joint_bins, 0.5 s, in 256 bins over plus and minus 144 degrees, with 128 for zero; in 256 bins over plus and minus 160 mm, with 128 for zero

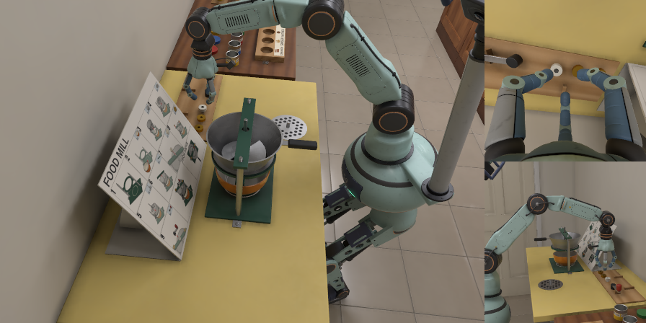R joints 29 28 72 6 71 -80, 496 -266 88, 0 1 -100, 64 77 1, 44, tips 0 -30 147, 26 15 146, -26 15 147. Torso joints 161. Base. Camera 682 814 882, -21 -67 -71, -97 26 4

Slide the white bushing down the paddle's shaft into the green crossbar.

129 130 127 128 128 125 78 128 128 128 128 128 128 128 128 128 128 128 128 128
